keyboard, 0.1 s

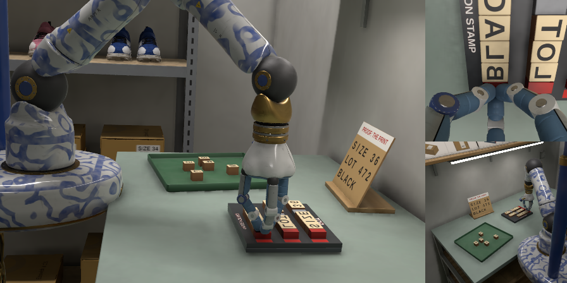R 107 325 858, 1 100 1, 92 0 -39, 1, tips 0 -9 147, 7 3 147, -8 4 147. Base. Camera 372, 1 21 98, 100 -5 0

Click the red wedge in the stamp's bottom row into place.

> r7 x1
